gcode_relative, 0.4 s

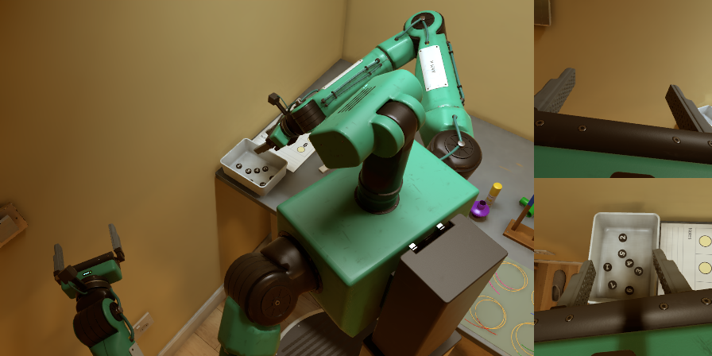R 560 -92 164, 58 32 -75, 48 -88 0, 70. L 433 474 323, 97 -24 -7, -24 -97 6, 110. Base. Camera -268 441 1213, 53 -34 -78, -58 -81 -4

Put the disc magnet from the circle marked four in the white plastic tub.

T1 G91 G1 X-11.9 Y-6.3 Z9.1 A1.3 B-2.6 C-0.1 S70.1
